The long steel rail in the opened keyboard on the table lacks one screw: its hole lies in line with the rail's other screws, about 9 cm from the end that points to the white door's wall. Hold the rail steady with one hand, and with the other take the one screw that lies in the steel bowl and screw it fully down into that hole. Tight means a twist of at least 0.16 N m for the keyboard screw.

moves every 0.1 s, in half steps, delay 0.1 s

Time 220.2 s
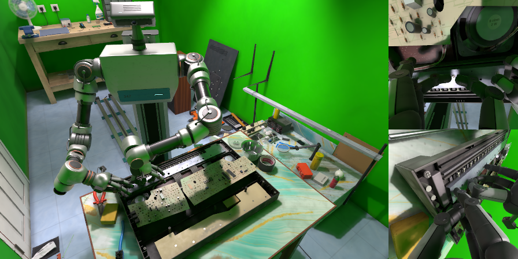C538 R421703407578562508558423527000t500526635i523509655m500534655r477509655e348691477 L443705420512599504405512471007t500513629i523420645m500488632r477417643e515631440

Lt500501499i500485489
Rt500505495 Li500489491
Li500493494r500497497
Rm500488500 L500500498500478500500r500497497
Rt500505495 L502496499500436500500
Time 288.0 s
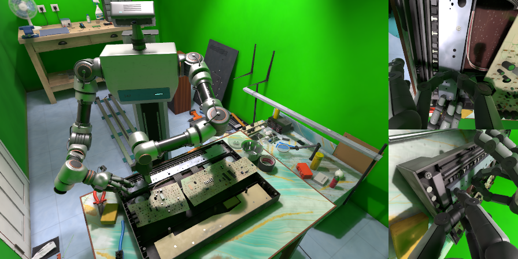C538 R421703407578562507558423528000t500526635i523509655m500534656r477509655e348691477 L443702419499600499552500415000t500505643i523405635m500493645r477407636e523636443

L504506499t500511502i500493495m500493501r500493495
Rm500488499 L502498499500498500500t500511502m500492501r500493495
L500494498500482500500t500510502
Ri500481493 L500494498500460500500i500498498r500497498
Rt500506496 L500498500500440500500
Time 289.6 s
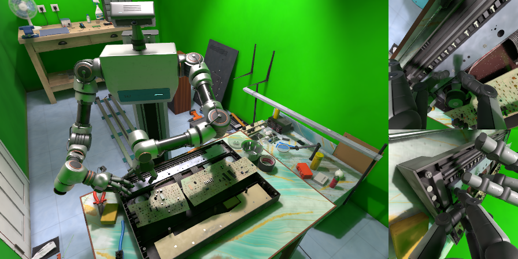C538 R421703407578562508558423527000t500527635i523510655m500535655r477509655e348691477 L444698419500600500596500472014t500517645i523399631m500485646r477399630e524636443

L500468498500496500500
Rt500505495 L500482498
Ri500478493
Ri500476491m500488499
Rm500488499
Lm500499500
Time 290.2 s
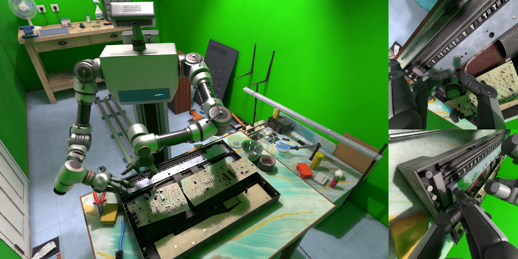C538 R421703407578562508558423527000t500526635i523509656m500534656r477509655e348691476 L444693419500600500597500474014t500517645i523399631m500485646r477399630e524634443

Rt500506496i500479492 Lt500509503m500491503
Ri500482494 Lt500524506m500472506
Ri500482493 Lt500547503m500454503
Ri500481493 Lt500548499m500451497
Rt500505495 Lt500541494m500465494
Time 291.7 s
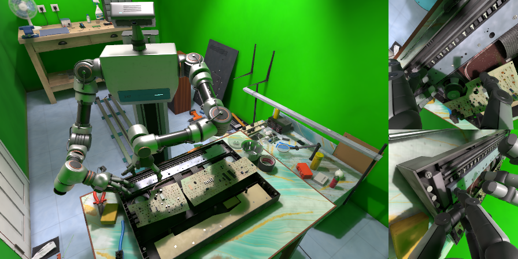C538 R421703407578562508558423527000t500526636i523509655m500534656r477509655e348691477 L444693419500600500597500474101t500562646i523400631m500443647r477399630e524634443

L500506498t500494499m500511499
Rm500488499 Lt500493499m500512495
Rt500505495 L500504498t500492499m500512490
L499504498t500491500m500513485
L499504498t500491498m500511488
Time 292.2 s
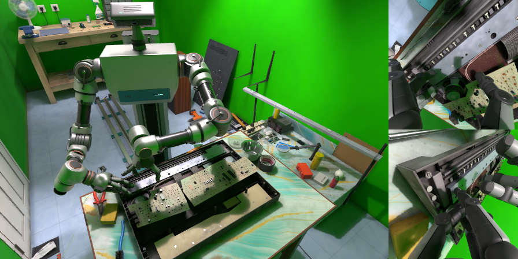C538 R421703407578562508558423527000t500527635i523509655m500534655r477509655e348691477 L444694420499600500597501475076t500553645i523400631m500460642r477399630e524635443

Rm500487500 L500504498500500502500t500491495m500511493
L500506498t500491492m500510498
Rm500488500 Lt500490489m500511500
Rm500488499 L500504500502498500500t500488488m500512500
Ri500479493 L500504500t500489491m500505500
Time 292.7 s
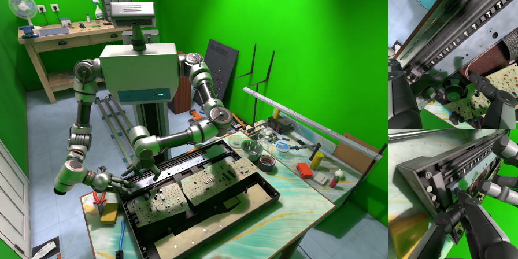C538 R421703407578562508558423527000t500526636i523509655m500534656r477509655e348691477 L444695419498600500597502475045t500539638i523400631m500477631r477399630e525636443

L500504498t500492495m500505500
L499504498500500502500t500494499
Rm500488499 L499504498t500495500
Rt500506496 L500504498t500492501
L500506498t500494500
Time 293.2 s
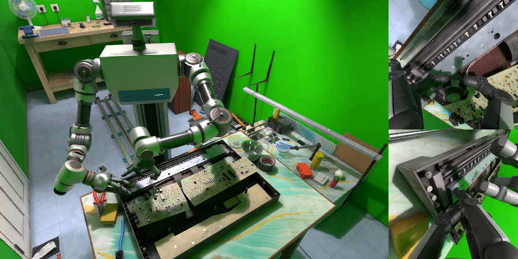C538 R421703407578562508558423527000t500526635i523510656m500534656r477509655e348691477 L444696419497600500597503476024t500526629i523400631m500485631r477399630e525636444

Lt500494500
L500504498t500495500
Rt500505495 L500504498501498502500t500495500
L500506500t500499499i500498498m500502499
Rm500488500 Lt500496497i500500499m500508496r500501501
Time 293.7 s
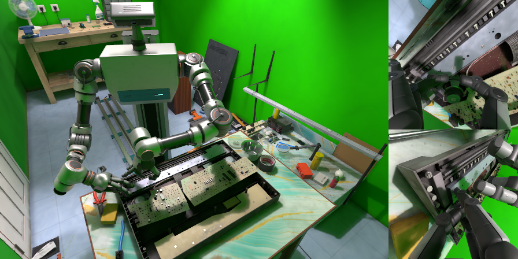C538 R421703407578562508558423527000t500527636i523510656m500534656r477509655e348691476 L444697419496600501597504477016t500519630i523400631m500485631r477399630e525637444

Rt500505495 L500504498t500499499i500498498m500502499r500499499
L500504498t500496498i500499499m500505497r500501500
L500504498t500499501i500496496m500496502r500498498
Rm500488499 L500504498r500497497
Ri500478492m500487498 L499504498501500502500r500496496
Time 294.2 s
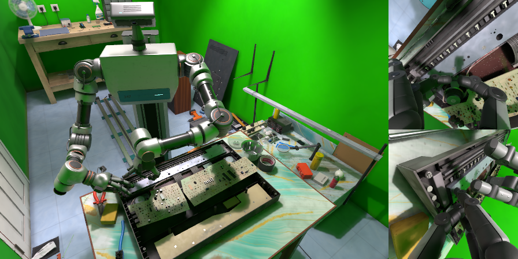C538 R421703407578562508558423527000t500526636i523510656m500535656r477509655e348691476 L444698420496600501597504477010t500516628i523402633m500489629r477401632e526638444

Rm500488499 L499504498r500496496
Rm500488499 L500504498
Rm500488499 L500506498500498500500i500496496
hold
Rt500506496 L500504498
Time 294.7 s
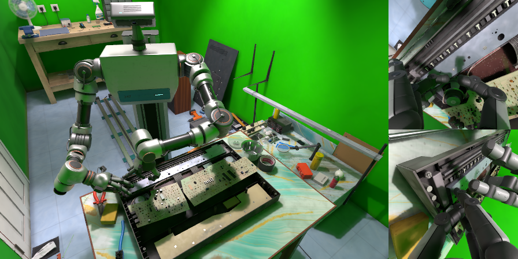C538 R421703407578562508558423527000t500526635i523509655m500534656r477509655e348691476 L444699420495600501597505478013t500516629i523402633m500486631r477401632e526638445

L500502498500500502500
Li500496496
Ri500479492
Rt500505495 L499502498
L499504498
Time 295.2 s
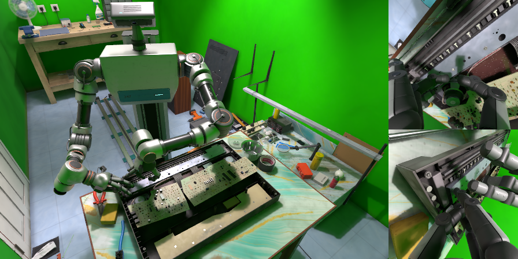C538 R421703407578562508558423527000t500527636i523509655m500534655r477509655e348691476 L444699420494600501597506478013t500516629i523402634m500486631r477401632e526639445

L500516498i500496496
L500526500
L500528500
Ri500479493 L500524498
L500516498
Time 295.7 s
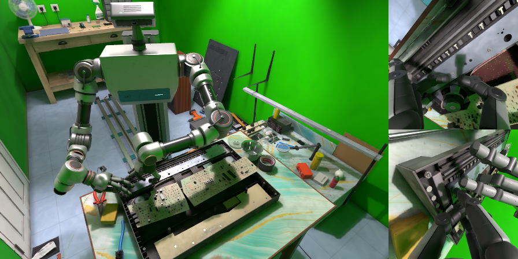C538 R421703407578562508558423527000t500527635i523509655m500534655r477509655e348691476 L444704420494600501597506478013t500516629i523403634m500486631r477401632e526641446

L499510498i500496497
hold
hold
Rt500505496 Li500496496
hold
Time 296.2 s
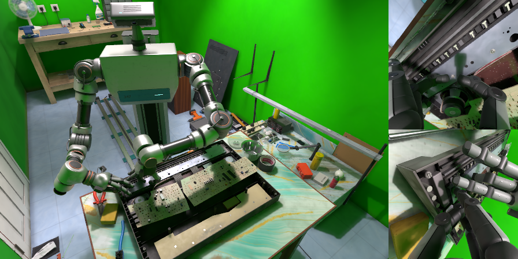C538 R421703407578562508558423527000t500527636i523509656m500534655r477509655e348691476 L444706419494600501597506478013t500516629i523401632m500486631r477401632e526642446

Li500496497
L500504498
Rt500505495 L499508498
Li500499499
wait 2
Lt500496500m500505500r500497497
L500504500
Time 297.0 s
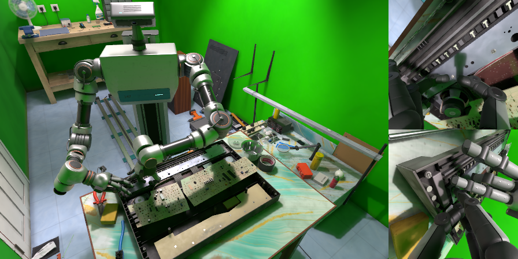C538 R421703407578562508558423527000t500526635i523509655m500534655r477509655e348691476 L444706419494600501597506478012t500516628i523397629m500486631r477401632e525642446

Lt500496501m500505500
Lt500497501m500505500
Lt500497501m500505500
Lt500497501m500500499
Rt500505496 Lt500496500m500499499
Ri500479492 Lt500498498m500506496
